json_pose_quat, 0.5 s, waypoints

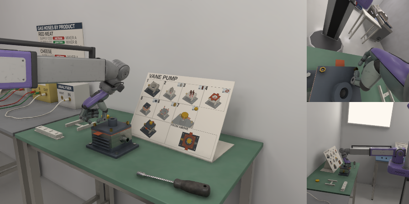R 640 152 921, 3 1 -100, -92 40 -2, 4, tips 18 32 104, 18 64 105, 6 36 87, -9 32 79, -18 32 70. Base. Camera 194 -651 1235, 67 70 -25, 72 -69 -1
{"arm": {"position": [0.640, 0.152, 0.921], "rotation": [0.013, -0.547, 0.837, -0.005], "gripper": 0.004, "thumb": [0.018, 0.032, 0.104], "index": [0.018, 0.064, 0.105], "middle": [0.006, 0.036, 0.087], "ring": [-0.009, 0.032, 0.079], "little": [-0.018, 0.032, 0.070]}, "base": [0.000, 0.000, 0.000]}

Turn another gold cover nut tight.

{"arm": {"position": [0.640, 0.152, 0.917], "rotation": [0.023, -0.601, 0.799, -0.015], "gripper": 0.003, "thumb": [0.017, 0.032, 0.104], "ring": [-0.009, 0.031, 0.078], "little": [-0.018, 0.032, 0.071]}}
